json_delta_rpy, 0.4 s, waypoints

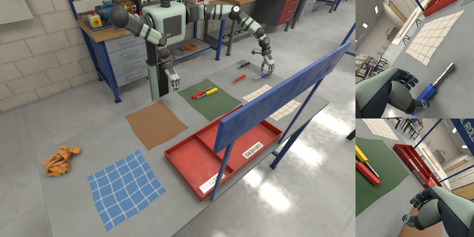R 441 -207 121, 0 -1 -100, 100 -2 0, 28, tips 13 19 104, 18 60 105, 3 60 105, -11 60 102. L 603 490 49, 1 0 -100, -99 14 -1, 44, tips 13 -11 104, 18 -68 106, 4 -68 105, -11 -68 102. Base. Camera 1177 -713 770, -57 40 -72, 59 81 -1

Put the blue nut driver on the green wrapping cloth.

{"right": {"position": {"x": -0.3, "y": 0.0, "z": 0.1}, "thumb": {"thumb_x": -0.1, "thumb_y": 0.1, "thumb_z": 0.0}, "index": {"index_x": 0.1, "index_y": 0.5, "index_z": 0.0}, "middle": {"middle_x": 0.1, "middle_y": 0.1, "middle_z": 0.0}, "ring": {"ring_x": 0.0, "ring_y": 0.1, "ring_z": 0.0}}, "left": {"position": {"x": 0.2, "y": 0.1, "z": -38.7}, "rotation": {"roll": -0.1, "pitch": 0.2, "yaw": 0.0}, "thumb": {"thumb_x": 0.1, "thumb_y": 0.4, "thumb_z": 0.0}, "index": {"index_x": 0.0, "index_y": -0.3, "index_z": 0.0}, "middle": {"middle_x": 0.0, "middle_y": -0.2, "middle_z": 0.0}, "ring": {"ring_x": 0.0, "ring_y": -0.3, "ring_z": 0.0}}, "base": {"forward": 0.3, "left": 0.1, "turn_left": 0.0}}
